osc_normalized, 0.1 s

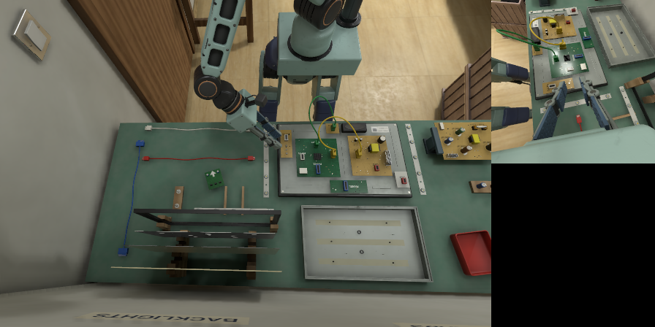R 365 -113 150, 16 63 -76, 98 1 21, 33. Base. Camera 732 -149 880, -36 -7 -93, -4 100 -5

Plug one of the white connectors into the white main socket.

[-0.092, -0.099, -0.064, 0.047, 0.048, 0.004, 0.52, 0.000, 0.000, 0.000]
